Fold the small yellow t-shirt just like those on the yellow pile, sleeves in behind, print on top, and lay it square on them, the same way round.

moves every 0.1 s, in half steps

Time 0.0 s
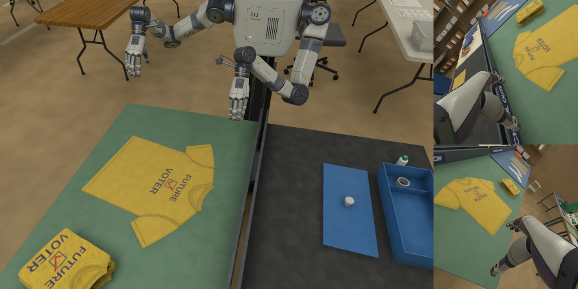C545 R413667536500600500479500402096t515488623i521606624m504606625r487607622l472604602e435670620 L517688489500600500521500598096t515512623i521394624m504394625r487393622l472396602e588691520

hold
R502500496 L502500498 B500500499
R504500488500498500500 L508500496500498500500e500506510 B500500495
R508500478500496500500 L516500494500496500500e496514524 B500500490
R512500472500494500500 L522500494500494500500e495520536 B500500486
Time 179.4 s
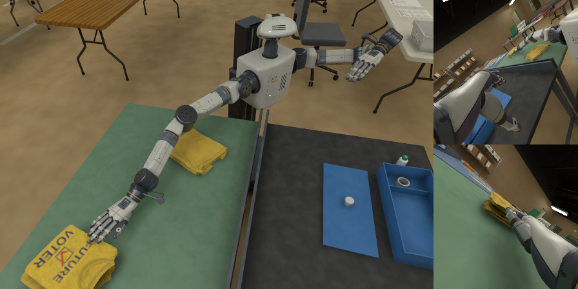C545 R407744374470585457452447430030t555604574i527644596m504654602r482645597l460624584e463701487 L653675528470592476572539557096t515512623i521396625m504393626r488393622l472395602e696693611

Ri499495504r500498503
Ri499496503r500498502
Ri499499500r500498502
Rr500499500
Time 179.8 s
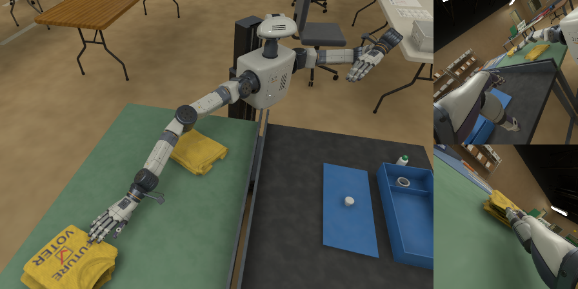C545 R407744374470585456452447430029t555604574i527642598m504653602r482643599l460624584e463701487 L653675528470592476572539557096t515512623i521396625m504393626r488393622l472395602e696693611

Rr501500500
Ri500501500
Rr500500501
Ri500499501
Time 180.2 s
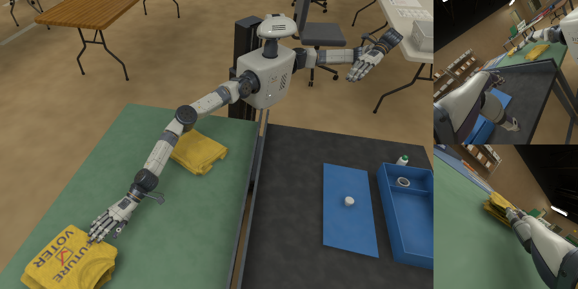C545 R407744374470585457452447430030t555604574i527644596m504653602r483645597l460624584e463701487 L653675528470592476572539557096t515512623i521396625m504393626r488393622l472395602e696693611

Ri500498502
hold
Ri500498502
hold
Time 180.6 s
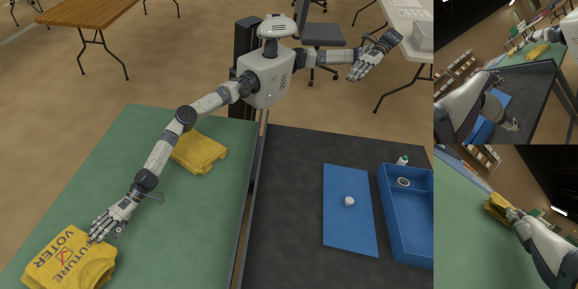C545 R407744374470585457452447430029t555604574i527643596m504653602r482645598l460624584e463701487 L653675528470592476572539557096t515512623i521396625m504393626r488393622l472395602e696693611

R502502502i500498502
R502502504i500498503
R504500504i500497503
R504500504i500498503
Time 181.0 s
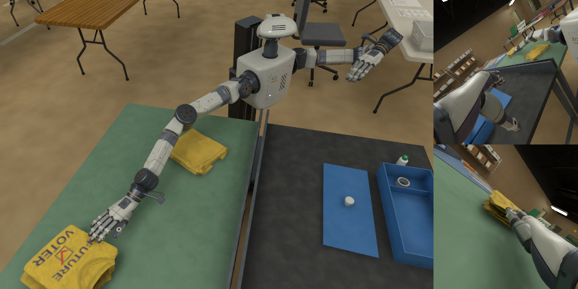C545 R407744374470585457452447430029t555604574i527643597m504653602r482644598l460624584e463699487 L653675528470592476572539557096t515512623i521396625m504393626r488393622l472395602e696693611

Ri500499501m501499501r500500499
R502502504i500499501r500501499
R502500504i500499501
R502500504m500500501
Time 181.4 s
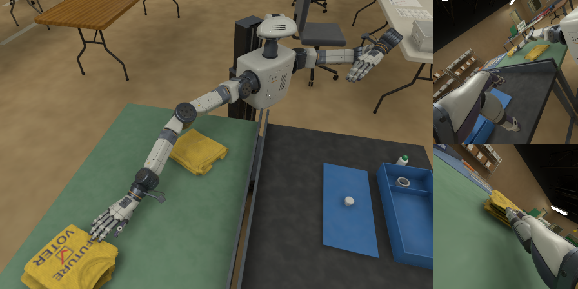C545 R407744375470585457451447430029t555604574i527643597m505653602r482645597l460624584e462697488 L653675528470592476572539557096t515512623i521396625m504393626r488393622l472395602e696693611

R504502504
R504502504i500499501
Rm499497503
R502500504m500496504
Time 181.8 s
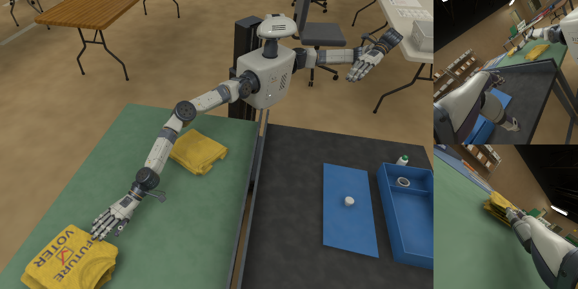C545 R408744375470585457451447430029t555604574i527643597m505653602r482645597l460624584e462696488 L653675528470592476572539557096t515512623i521396625m504393626r488393622l472395602e696693611

R504502504m500497503
R504502504i500500501m500500499
R502502504i500501500
R502502504m500501499
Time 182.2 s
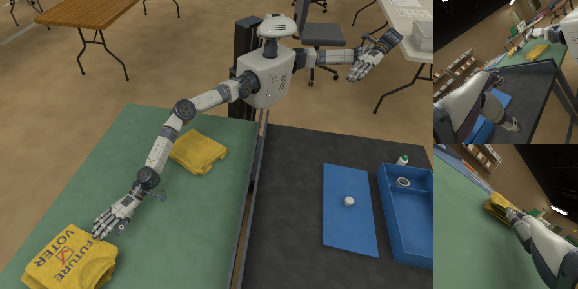C545 R409744376470585457451447430030t555604574i527644596m504653601r482645597l460624584e461694489 L653675528470592476572539557096t515512623i521396625m504393626r488393622l472395602e696693611

R502500504
Ri500499500
R502500502
Ri500499500m500499501
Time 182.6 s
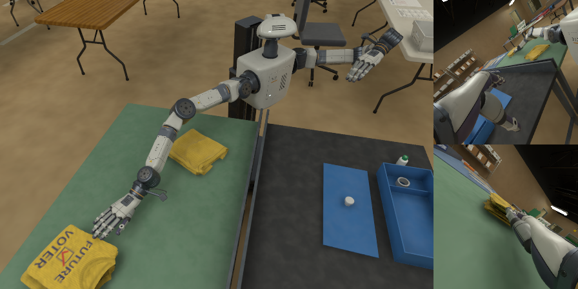C545 R409744377470585457451447430030t555604574i527643598m504654601r482645597l460624584e461693490 L653675528470592476572539557096t515512623i521396625m504393626r488393622l472395602e696693611

hold
Ri500501498
hold
Ri500501497
Ri501501497
Ri501502496
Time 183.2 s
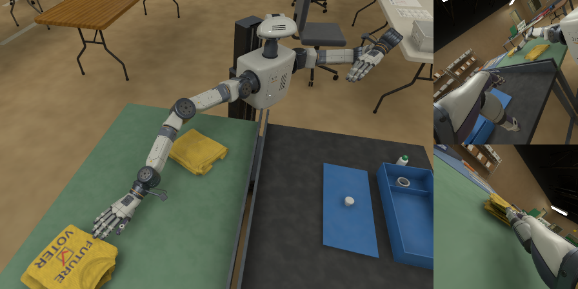C545 R409744377470585457451447430029t555604574i526642599m504654602r482645597l460624584e461693490 L653675528470592476572539557096t515512623i521396625m504393626r488393622l472395602e696693611

Ri501502495
Ri501503494
Ri501504493m500499501
Ri499500500
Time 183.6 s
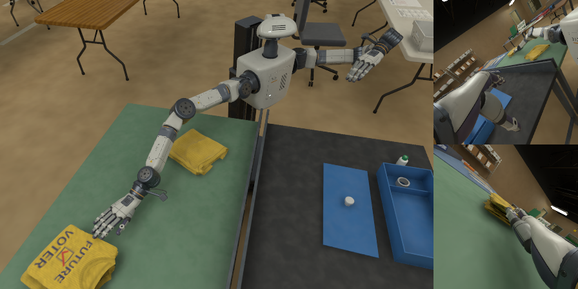C545 R409744377470585457451447430030t555604574i527644594m504654601r482645597l460624584e461693490 L653675528470592476572539557096t515512623i521396625m504393626r488393622l472395602e696693611

Ri499499503m500498502
hold
Ri500498503
hold
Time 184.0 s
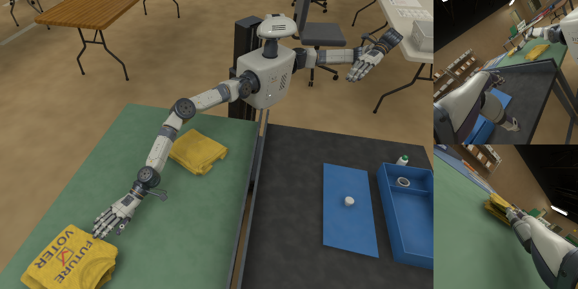C545 R409744377470585457451447430030t555604574i527644597m504654601r482645597l460624584e461693490 L653675528470592476572539557096t515512623i521396625m504393626r488393622l472395602e696693611

Rm500498502
hold
Rm500498502
Rm500498503
Rm500497503
Rm500498503
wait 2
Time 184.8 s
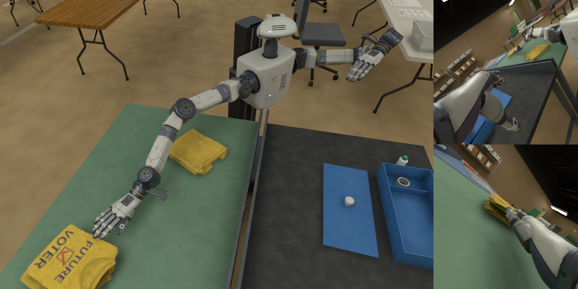C545 R409744377470585457451447430029t555604574i527643597m504653602r482645597l460624584e461693490 L653675528470592476572539557096t515512623i521396625m504393626r488393622l472395602e696693611

hold
R502500502m499499501
R506498506502500498500
R508496508
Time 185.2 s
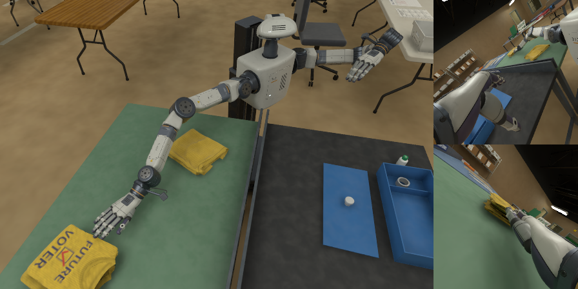C545 R409744377470585457451448430029t555604574i527643597m504653602r482645597l460624584e461692490 L653675528470592476572539557096t515512623i521396625m504393626r488393622l472395602e696693611

R508496508
R508496508502500498500m501498502
R510498510m501500500
R510498512504500498500m501501499
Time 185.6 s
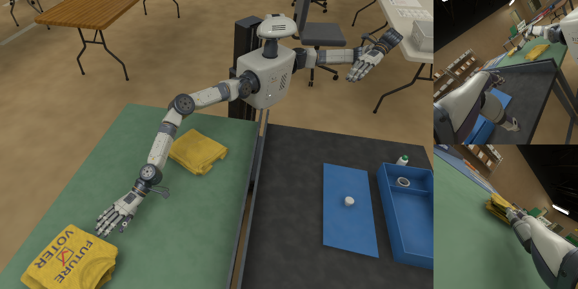C545 R412743379471586458451449429029t555604574i527643597m504652603r482645597l460624584e460688492 L653675528470592476572539557096t515512623i521396625m504393626r488393622l472395602e696693611

R508498512
R508506510504500498500
R508512510
R506522508504500498500
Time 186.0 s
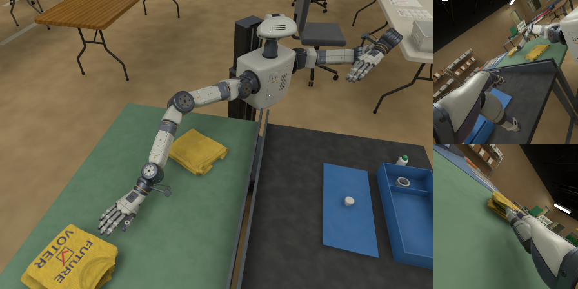C545 R413745381472587460450451428029t555604574i527643597m505653602r482645597l460624584e459686493 L653675528470592476572539557096t515512623i521396625m504393626r488393622l472395602e696693611

R504528506504500498500
R500532500504498498500
R498530494504500498500
R494520490502500498500
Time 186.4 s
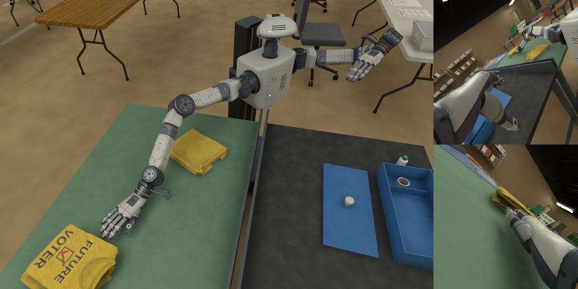C545 R413751381474589462449454427029t555604574i527643597m505653602r482645597l460624584e460689491 L653675528470592476572539557096t515512623i521396625m504393626r488393622l472395602e696693611

R492512488502500498500
R490504486
R490502484
R488500482
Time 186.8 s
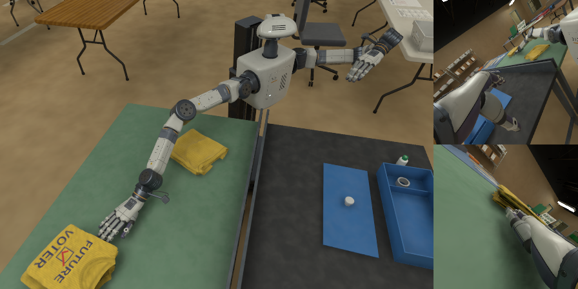C545 R411752378474589463449455426029t555604574i527643597m505653602r482645597l460624584e461694489 L653675528470592476572539557096t515512623i521396625m504393626r488393622l472395602e696693611

R488500482
R490500484
R490500486
R490500488
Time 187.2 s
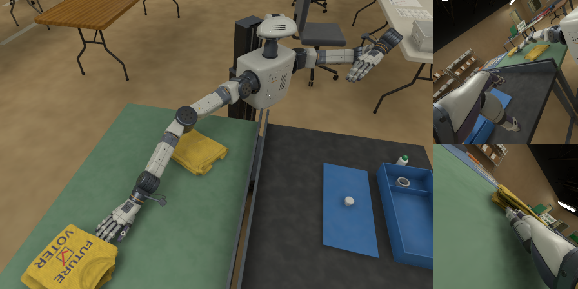C545 R409751376474589463449455426029t555604574i527643597m505653602r482645597l460624584e463702486 L653675528470592476572539557096t515512623i521396625m504393626r488393622l472395602e696693611

R492500490m500500499
hold
hold
Rm500501500
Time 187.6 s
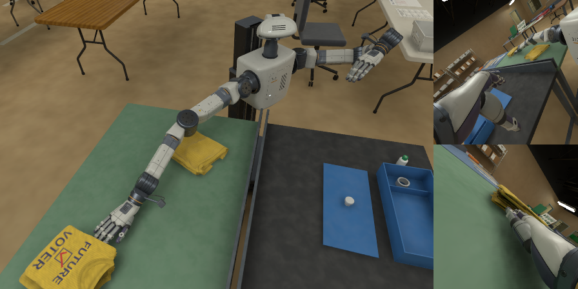C545 R408752374474589463449455427029t555604574i527643597m505653602r482645597l460624584e465705485 L653675528470592476572539557096t515512623i521396625m504393626r488393622l472395602e696693611

R500500500m500501499
hold
Rm500501498
R500498500m500501499
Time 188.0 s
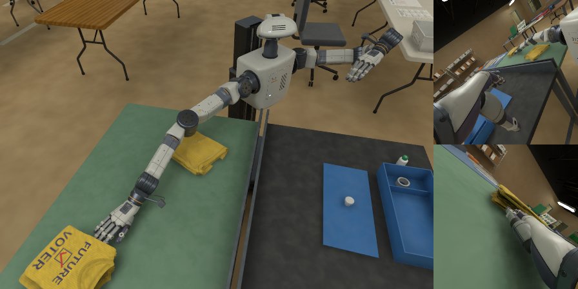C545 R408752374474589463449455427029t555604574i527643597m505653602r482645597l460624584e465706485 L653675528470592476572539557096t515512623i521396625m504393626r488393622l472395602e696693611

R500494500
R500492500
R500490500m499500500
R500488500
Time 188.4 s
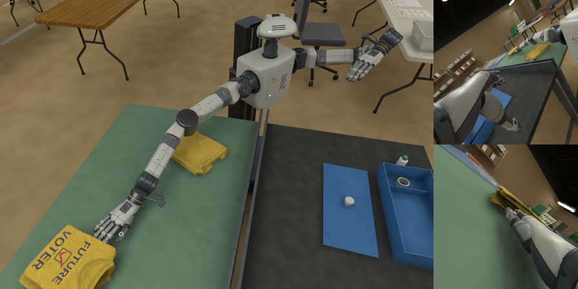C545 R408750374474589463449455427029t555604574i527643597m504653602r482645597l460624584e465705485 L653675528470592476572539557096t515512623i521396625m504393626r488393622l472395602e696693611

R500488500
R500492500
R500496500
R500498500m500501499
Rm501501499
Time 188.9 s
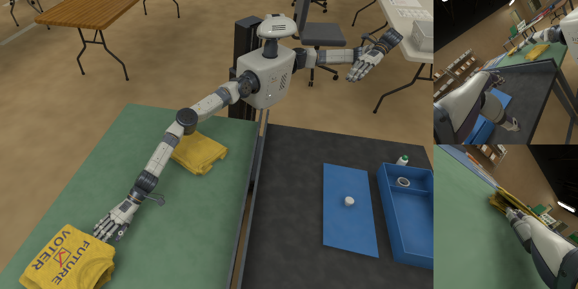C545 R408749374474589463449455427029t555604574i527643597m504654602r482645597l460624584e465704485 L653675528470592476572539557096t515512623i521396625m504393626r488393622l472395602e696693611

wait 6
Rm500499500
hold
hold
Rm500501500
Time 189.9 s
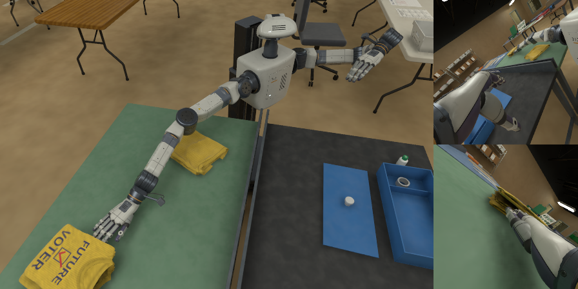C545 R408749374474589463449455427029t555604574i527643597m505652602r482645597l460624584e465704485 L653675528470592476572539557096t515512623i521396625m504393626r488393622l472395602e696693611

Rm500501499
Rm500501500
hold
hold
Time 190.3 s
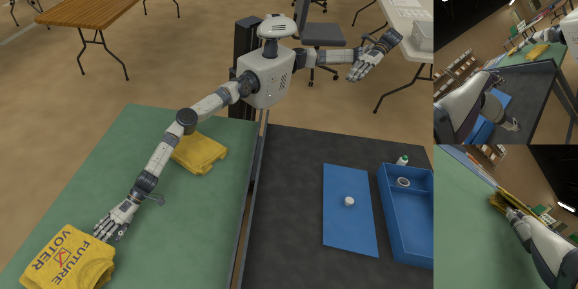C545 R408749374474589463449455427030t555604574i527643597m504654602r482645597l460624584e465704485 L653675528470592476572539557096t515512623i521396625m504393626r488393622l472395602e696693611

Rm500501499
Rm499500500
Rm500500499
hold
hold
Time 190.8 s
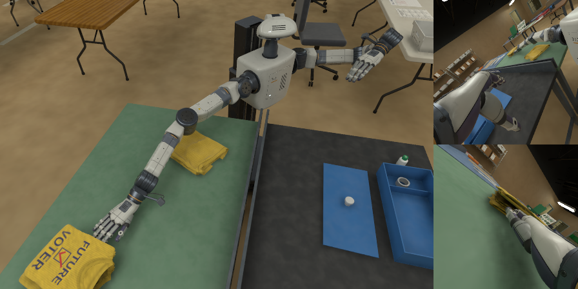C545 R409749374474589463449455427029t555604574i527643597m504653602r482645597l460624584e465704485 L653675528470592476572539557096t515512623i521396625m504393626r488393622l472395602e696693611

Rm500500499
hold
Rm500499501
Rm500499501
hold
R500500502m500499501
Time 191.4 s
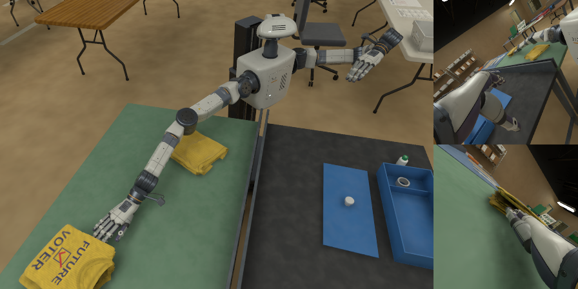C545 R408749374474589463449455427028t555604574i527643597m504651603r482645597l460624584e465704485 L653675528470592476572539557096t515512623i521396625m504393626r488393622l472395602e696693611

R502502502
R502502504m500500501
hold
R500500502m500501500
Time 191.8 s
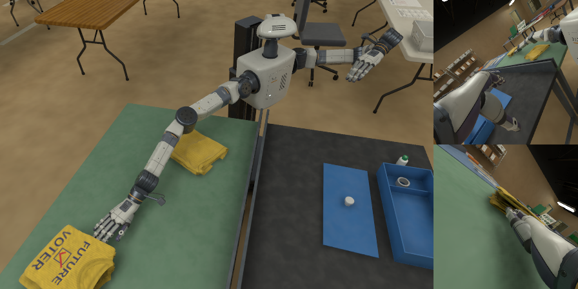C545 R409749375474589463449455427028t555604574i527643597m504651604r482645597l460624584e464702486 L653675528470592476572539557096t515512623i521396625m504393626r488393622l472395602e696693611

R502500502m500503497
R502500504
R502500504
Rm500502497
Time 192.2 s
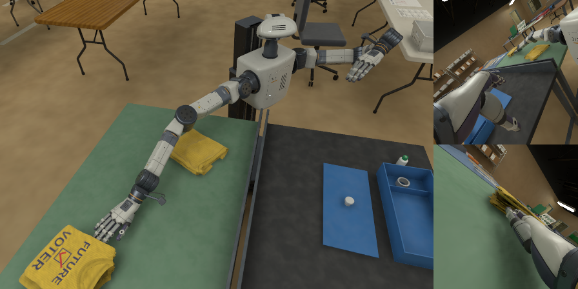C545 R409749376474589463449455427029t555604574i527643597m504654602r482645597l460624584e463701487 L653675528470592476572539557096t515512623i521396625m504393626r488393622l472395602e696693611

R502502502m500502497
R502502502
Rm500501499
Rm500500501
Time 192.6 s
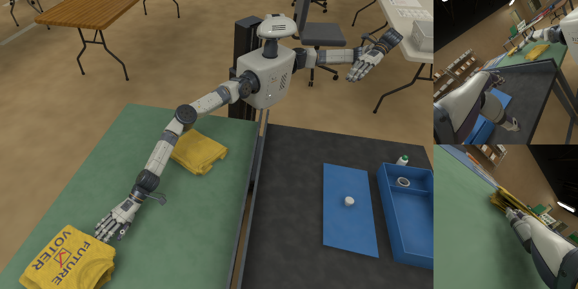C545 R409749376474589463449455427030t555604574i527643597m504655600r482645597l460624584e463700487 L653675528470592476572539557096t515512623i521396625m504393626r488393622l472395602e696693611

hold
hold
hold
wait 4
Rm500500499
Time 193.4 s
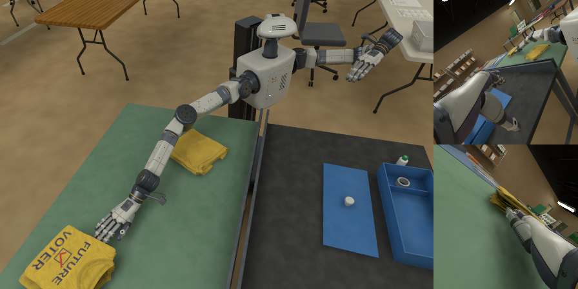C545 R409749376474589463449455427030t555604574i527643597m504654601r482645597l460624584e463700487 L653675528470592476572539557096t515512623i521396625m504393626r488393622l472395602e696693611

Rm500500499
Rm500500499
hold
hold
Ri500501499
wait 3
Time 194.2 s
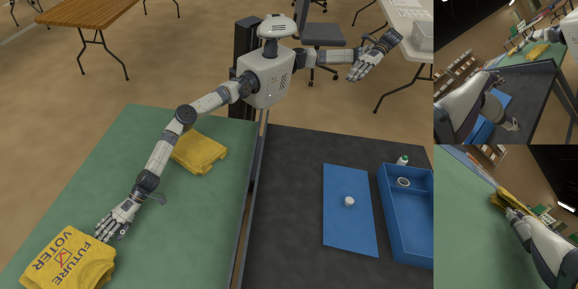C545 R409749376474589463449455427028t555604574i527643597m504651605r482645597l460624584e463700487 L653675528470592476572539557096t515512623i521396625m504393626r488393622l472395602e696693611

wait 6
Ri501500500
hold
hold
hold
Ri500500499
hold
hold
Ri499500500
hold
hold
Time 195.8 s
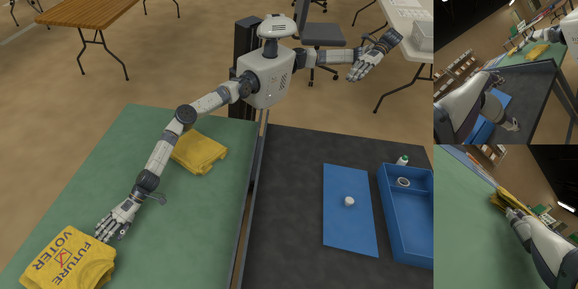C545 R409749376474589463449455427028t555604574i527643597m504651605r482645597l460624584e463700487 L653675528470592476572539557096t515512623i521396625m504393626r488393622l472395602e696693611

Ri499500501
hold
Ri500501500
Ri500502498
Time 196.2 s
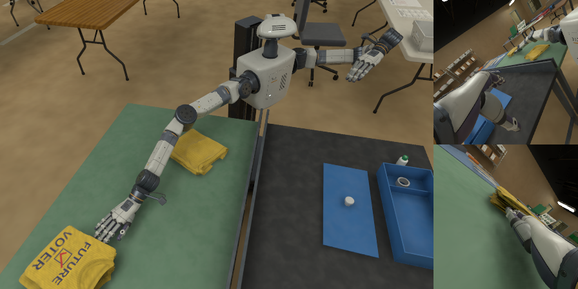C545 R409749376474589463449455427028t555604574i526643598m504651605r482645597l460624584e463700487 L653675528470592476572539557096t515512623i521396625m504393626r488393622l472395602e696693611

Ri501502498
Ri500498502
hold
Ri500499501
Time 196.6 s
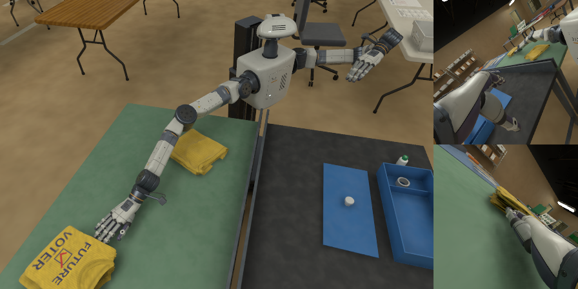C545 R409749376474589463449455427027t555604574i526642599m504651605r482645598l460624584e463700487 L653675528470592476572539557096t515512623i521396625m504393626r488393622l472395602e696693611

Ri501502497
hold
Ri500501498
Ri500501499
Ri500501499
hold
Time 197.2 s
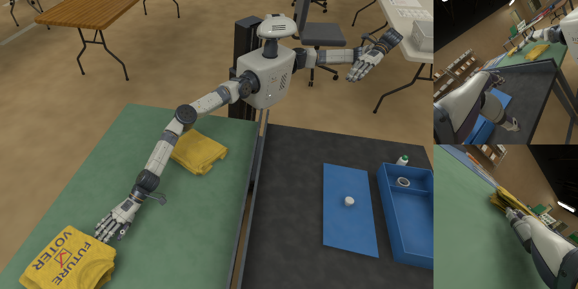C545 R409749376474589463449455427028t555604574i527644597m504651605r482645598l460624584e463700487 L653675528470592476572539557096t515512623i521396625m504393626r488393622l472395602e696693611

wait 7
Ri499501499
hold
hold
hold
hold
hold
Ri501500500
hold
hold
Ri500499500
hold
hold
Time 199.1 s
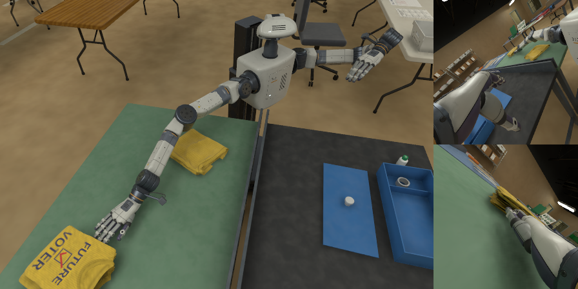C545 R409749376474589463449455427028t555604574i527643597m504651605r482645598l460624584e463700487 L653675528470592476572539557096t515512623i521396625m504393626r488393622l472395602e696693611

Ri500499501
hold
Ri500500501
Ri500500501
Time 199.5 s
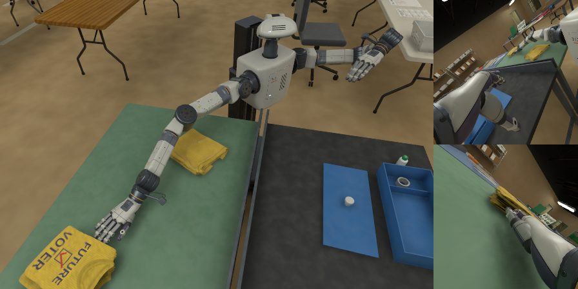C545 R409749376474589463449455427027t555604574i527641598m504651605r482645598l460624584e463700487 L653675528470592476572539557096t515512623i521396625m504393626r488393622l472395602e696693611

hold
Ri500502498
hold
hold
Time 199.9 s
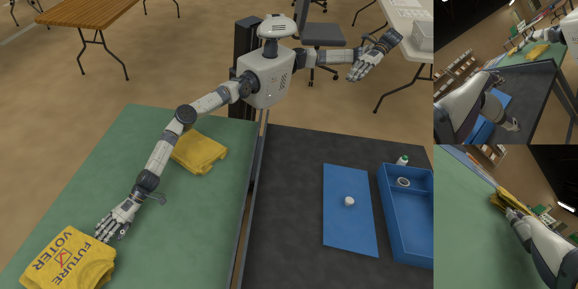C545 R409749376474589463449455427028t555604574i527643598m504651605r482645598l460624584e463700487 L653675528470592476572539557096t515512623i521396625m504393626r488393622l472395602e696693611

hold
Ri500501499
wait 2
Ri500501498
Ri500500499
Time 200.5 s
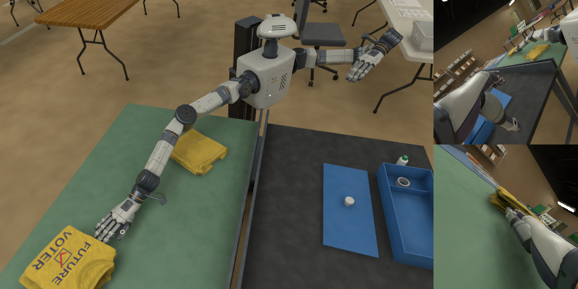C545 R409749376474589463449455427029t555604574i527644596m504651605r482645598l460624584e463700487 L653675528470592476572539557096t515512623i521396625m504393626r488393622l472395602e696693611

hold
hold
Ri500500501
hold
hold
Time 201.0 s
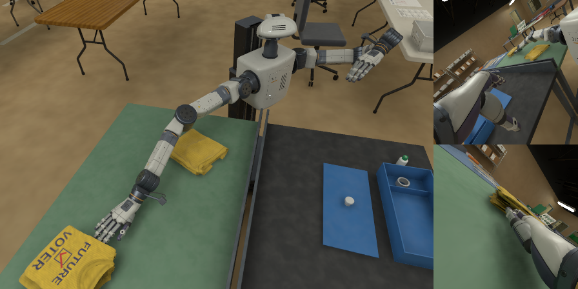C545 R409749376474589463449455427029t555604574i527644597m504652605r482645598l460624584e463700487 L653675528470592476572539557096t515512623i521396625m504393626r488393622l472395602e696693611

Ri500501499
Ri500500499
hold
R502500504i500500499
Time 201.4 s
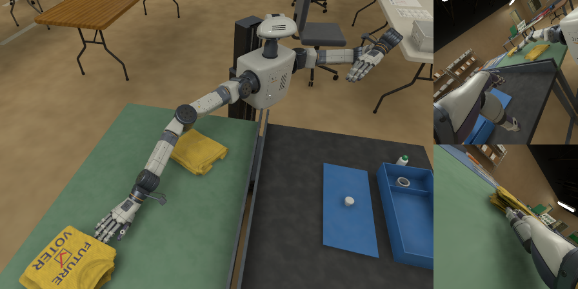C545 R410749376474589463449455427028t555604574i527643597m504652605r482645598l460624584e463700487 L653675528470592476572539557096t515512623i521396625m504393626r488393622l472395602e696693611

R502500508
R502500510
R502500510i500500501
R504500510i500501500
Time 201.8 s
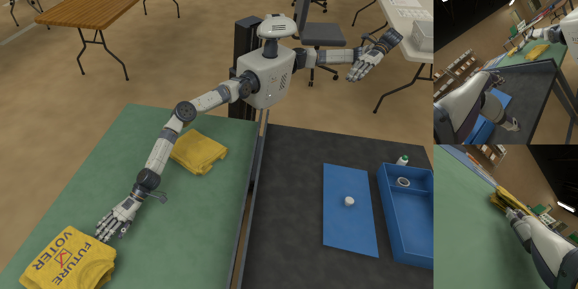C545 R410749378474589463449455427029t555604574i527644597m504652605r482645598l460624584e462696488 L653675528470592476572539557096t515512623i521396625m504393626r488393622l472395602e696693611

R504500510
R502498508
R502496504498500500500
R502490502i500499500
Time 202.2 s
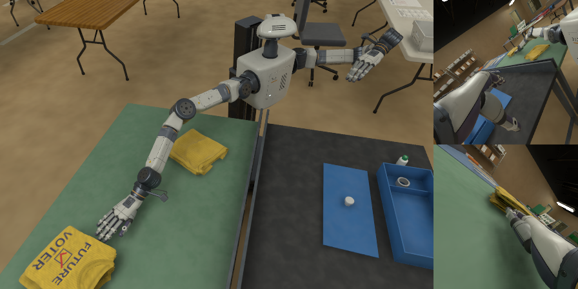C545 R411749379474589462449454427029t555604574i527644596m504652605r482645598l460624584e461693489 L653675528470592476572539557096t515512623i521396625m504393626r488393622l472395602e696693611

R502484502498500502500
R500478502498500502500m500502497
R500474500496500502500m500500499
R498474498496500502500
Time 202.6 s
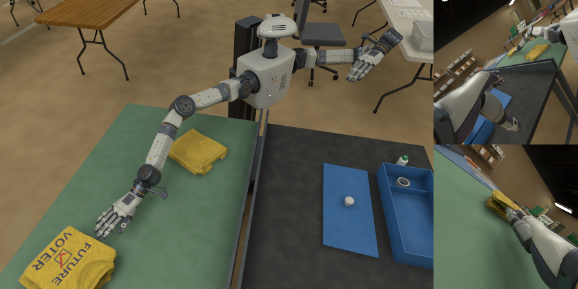C545 R411744379473588460450452428027t555604574i527643596m504650607r482645598l460624584e460690491 L653675528470592476572539557096t515512623i521396625m504393626r488393622l472395602e696693611

R496478494496500502500m500500499
R494482488496500504500m500504495
R492490486
R490496482498500502500
